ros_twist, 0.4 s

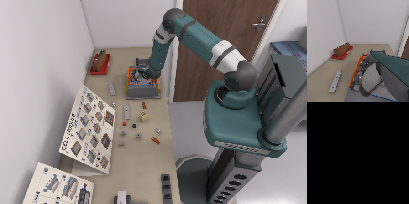R 613 -316 126, 71 17 -69, 22 -98 -2, 6, tips 18 32 107, 18 63 108, 7 44 74. Base. Camera 244 579 936, 16 -65 -74, -97 -22 -1

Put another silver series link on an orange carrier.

twist: {linear: {x: 0.096, y: 0.142, z: -0.011}, angular: {x: -0.18, y: 0.38, z: 0.53}}
gripper: {position: 0.007}
thumb: {thumb_x: 0.000, thumb_y: 0.000, thumb_z: 0.000}
index: {index_x: 0.000, index_y: 0.000, index_z: 0.000}
middle: {middle_x: 0.000, middle_y: 0.000, middle_z: 0.000}
cmd_vel: {linear: {x: 0.000, y: 0.000}, angular: {z: 0.000}}
